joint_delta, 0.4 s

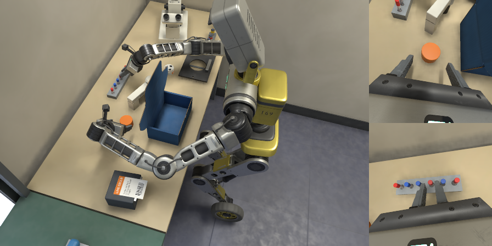R joints 59 26 -52 87 -148 78 42, 633 -146 69, 66 3 -75, 4 -100 0, 22. L joints 63 35 -47 63 -78 91 -75, 542 169 70, -9 -70 -71, -99 12 0, 84. Torso joints 318. Base. Camera 145 850 1112, 9 -58 -81, -98 -20 3

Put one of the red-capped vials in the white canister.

R498481492443490457487500 B500500500
